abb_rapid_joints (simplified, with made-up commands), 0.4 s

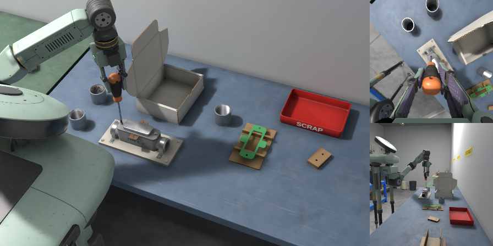R joints -74 117 56 107 51 110 -103, 577 59 240, 0 0 -100, 81 -58 0, 31. Torso joints 590. Base. Camera -346 -634 1249, 61 31 -72, 41 -91 -5
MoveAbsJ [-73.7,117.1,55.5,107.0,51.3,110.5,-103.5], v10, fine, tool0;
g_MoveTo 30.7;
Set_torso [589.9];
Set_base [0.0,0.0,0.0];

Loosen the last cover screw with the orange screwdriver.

MoveAbsJ [-74.0,117.4,56.4,107.2,51.5,109.4,-156.0], v10, fine, tool0;
g_MoveTo 0.0;
Set_torso [590.9];
Set_base [-0.2,-0.2,0.0];
